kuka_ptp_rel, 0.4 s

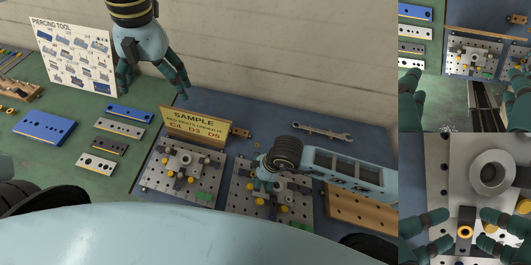R joints 43 60 -80 131 -129 82 74, 299 -181 60, 0 0 -100, -100 3 0, 32, tips 19 -24 109, 19 24 109, -19 21 107, -19 -22 107. L joints 116 48 -87 119 116 -101 164, 362 142 396, 0 0 -100, 0 -100 0, 112, tips 19 66 131, 19 -66 131, -19 -66 131, -19 66 131. Torso joints 831. Base. Camera 118 9 653, 48 7 -87, 15 -99 0

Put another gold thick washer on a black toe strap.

R: PTP_REL {A1 7.32, A2 -7.70, A3 4.04, A4 -4.74, A5 8.27, A6 7.30, A7 -0.44}
R: GRIP(32.1)
R: SET_middle({middle_x 0.0, middle_y 1.1, middle_z 1.1})
R: SET_ring({ring_x 0.0, ring_y -1.1, ring_z 1.1})
L: PTP_REL {A1 -0.02, A2 -0.01, A3 -0.02, A4 -0.06, A5 -0.03, A6 0.00, A7 -0.05}
